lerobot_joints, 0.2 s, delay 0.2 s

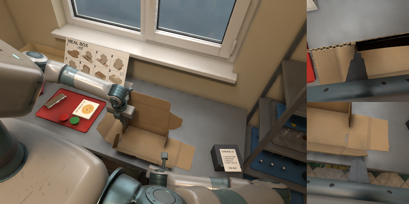R joints 49 45 -110 130 -1 -83 104, 429 -199 29, 57 1 -82, 2 -100 0, 0. L joints 71 25 -102 102 59 -72 84, 568 78 78, 16 -1 -99, 0 -100 1, 0. Torso joints 857. Base. Camera -12 -248 968, 65 20 -73, 35 -94 5
{"right_j1.pos": 48.6, "right_j2.pos": 44.8, "right_j3.pos": -110.4, "right_j4.pos": 129.6, "right_j5.pos": -0.9, "right_j6.pos": -82.7, "right_j7.pos": 103.6, "right_grip.pos": 0, "left_j1.pos": 71.1, "left_j2.pos": 25.5, "left_j3.pos": -102.3, "left_j4.pos": 102.0, "left_j5.pos": 58.7, "left_j6.pos": -72.4, "left_j7.pos": 84.3, "left_grip.pos": 0, "t1.pos": 857.5, "forward.pos": 0.0, "left.pos": 0.0, "turn_left.pos": 0.0}

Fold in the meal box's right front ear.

{"right_j1.pos": 60.2, "right_j2.pos": 44.9, "right_j3.pos": -105.5, "right_j4.pos": 124.9, "right_j5.pos": 28.8, "right_j6.pos": -74.8, "right_j7.pos": 93.3, "right_grip.pos": 0, "left_j1.pos": 70.2, "left_j2.pos": 25.2, "left_j3.pos": -102.7, "left_j4.pos": 100.6, "left_j5.pos": 59.2, "left_j6.pos": -71.4, "left_j7.pos": 83.2, "left_grip.pos": 0, "t1.pos": 855.9, "forward.pos": 0.0, "left.pos": -0.1, "turn_left.pos": 0.0}
